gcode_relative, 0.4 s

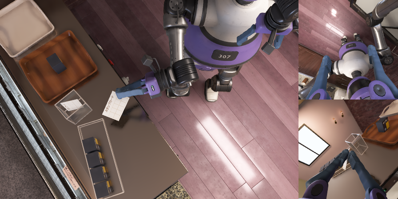R 499 -418 145, 35 -92 -19, -63 -7 -78, 0. L 308 -7 191, 0 0 -100, 0 -100 0, 100. Camera 718 -308 953, -25 -2 -97, -9 100 0

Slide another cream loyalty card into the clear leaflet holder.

T1 G91 G1 X11.6 Y-35.8 Z37.6 A1.8 B14.8 C6.4 S0.0
